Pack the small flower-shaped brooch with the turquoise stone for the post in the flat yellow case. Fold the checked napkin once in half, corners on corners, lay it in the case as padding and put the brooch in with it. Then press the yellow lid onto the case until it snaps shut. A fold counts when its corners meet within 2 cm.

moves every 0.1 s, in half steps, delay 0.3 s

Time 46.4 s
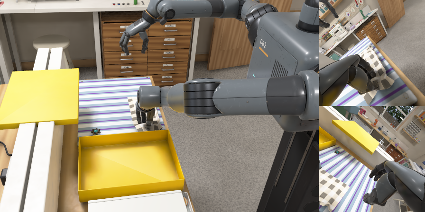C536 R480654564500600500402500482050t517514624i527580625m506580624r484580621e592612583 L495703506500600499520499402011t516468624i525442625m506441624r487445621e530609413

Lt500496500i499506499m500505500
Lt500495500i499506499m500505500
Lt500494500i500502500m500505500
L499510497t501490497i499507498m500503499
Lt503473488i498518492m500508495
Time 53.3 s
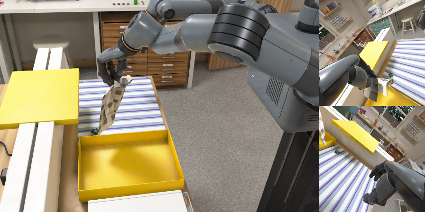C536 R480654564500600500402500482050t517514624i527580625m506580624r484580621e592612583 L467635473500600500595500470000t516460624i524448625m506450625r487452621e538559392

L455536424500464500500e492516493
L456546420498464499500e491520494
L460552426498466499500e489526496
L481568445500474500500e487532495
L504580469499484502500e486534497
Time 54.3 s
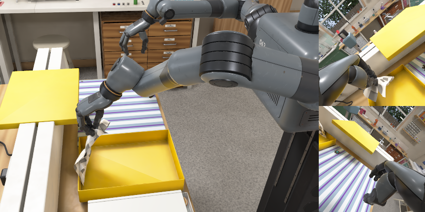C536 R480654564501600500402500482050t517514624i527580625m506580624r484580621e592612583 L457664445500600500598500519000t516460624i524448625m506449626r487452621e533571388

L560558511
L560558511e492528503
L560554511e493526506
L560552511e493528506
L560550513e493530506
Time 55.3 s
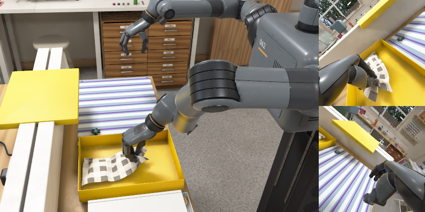C536 R480654564500600500402500482050t517514624i527580625m506580624r484580621e592612583 L489694451500600500598500518000t516460624i524448625m506449626r487452621e529586389

L542526508
L526516504
hold
hold
hold
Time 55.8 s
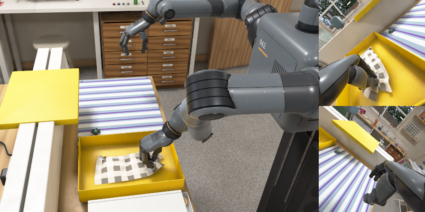C536 R480654564500600500402500482050t517514624i527580625m506580624r484580621e592612583 L501701453500600500598500518000t516460624i524448625m506449626r487452621e528593391

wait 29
Lt508459476i498527486m500513492r500499501
Lt504475488i499512495m500503496r499493501
Lt502501498i501494499m500488500r499486501
Lt501514499i501486499m500484500r498483500
Lt501518500i502484499m500484500r499489500
Lm500491500r499492499
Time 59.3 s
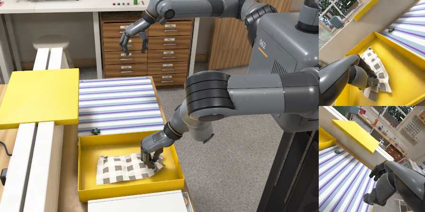C536 R480654564500600500402500482050t517514624i527580625m506580624r484580621e592612583 L501701453500600500598500518000t516459624i524447626m506448625r487448621e528593391

Lt500506501i500495500m500497500
hold
Lt500499500i500501500r500499500
hold
Lt500499500
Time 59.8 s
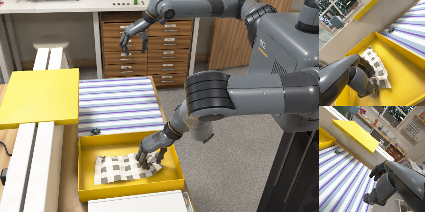C536 R480654564500600500402500482050t517514624i527580625m506580624r484580621e592612583 L501701453500600500598500518028t517476624i526431625m506431625r486432621e528593391

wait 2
Rt500499500i500501500
Rt500495501i500506501m500492497r500497499
Rt500486501i501515501m500478485r502479490
Rt500479499i502521499m500469467r503465473
Rt501479498i502518498m500474457r502466458
Ri501511498m500486471r501482458
Rt500494498r500495473
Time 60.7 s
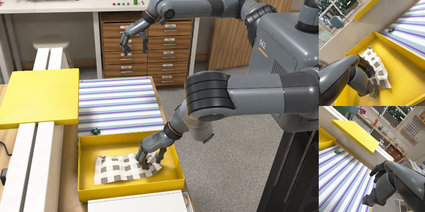C536 R480654564500600500402500482059t516501624i528594626m506557608r486558610e592612583 L501701453500600500598500518027t517475624i525432625m506431625r486432621e528593391

Rm500499494r500500490
Rr500500496
Rt500499500
Rr500500499
hold
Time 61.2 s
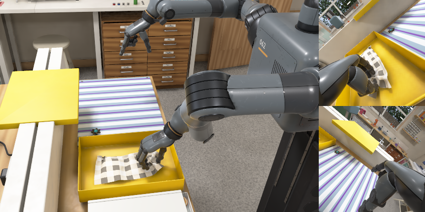C536 R480654564500600500402500482070t517488622i529606624m506544576r487540568e592612583 L501701453500600500598500518027t517475624i525432625m506431625r486432621e528593391

hold
R494510472t500503501i500497501 L500470500
R485522445t500509502i499491501 L500438500e506450491
R481526428t500511502i499489501 L499424497e510438487
R481530424t500510501i499488500 L498420495e514440482
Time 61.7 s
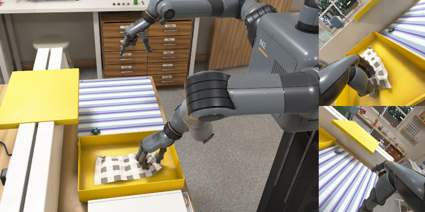C536 R480655562501600500402501482071t517487622i529605624m506544575r487540567e591611583 L501699454500600500598500518027t517475624i525432625m506431625r486432621e529591390

R481530424t500510498i499488493 L493416484498502499500e521434469
R481530424t500510493i499488489 L487416473498504499500e528430462
R481530422t500511487i499490485 L480424453500506500500
R481530422t500510486i500497493 L473430438500508500500
R479530421t500504493i500498495 L468436427501508498500
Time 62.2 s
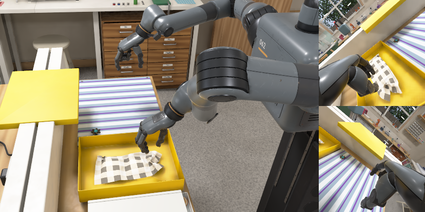C536 R474664541501600500402501482042t517505622i527583619m506544575r487540567e580608583 L499676450500600500599500517026t517475624i525432625m506431625r486432621e534573383

R479532423t500501499i500499499 L468440423501508498500e559454433
R478534425t500503501i500494497m500500499r500500499 L468440423500510500500e565456439
R476536424t500501497i500500499m500501500r500500499 L465438424500510500500
R475538428t500505498i500497499m500500499 L467440425500510500500
R471540431t500500498i500503501m500500501r500500501 L468442427500508500500e560486451
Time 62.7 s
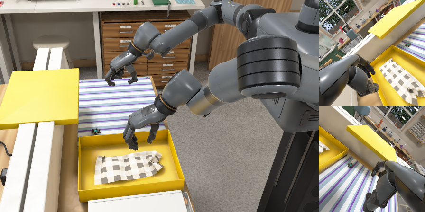C536 R468672520501600500402501482030t517514611i527577609m506544575r487540567e565618579 L491658431500600500600500509026t517475624i525432625m506431625r486432621e549560364

R468544434r500500501 L473452438500506500500e548500459
R466544439i500502500 L480464453498506499500e534502473
R468542449 L488480476e518498488
R472534461t500499500 Le503498497
R485518479
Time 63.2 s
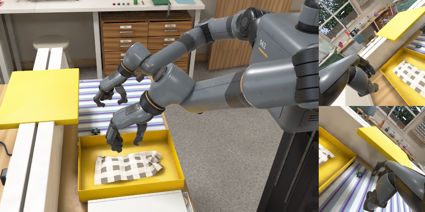C536 R460684501501600500402501482029t517515608i527578609m506544575r487540567e552634566 L484644413500600500600500501026t517475624i525432625m506431625r486432621e564557352

R496504494
hold
hold
R490516498
R476536495502500501500
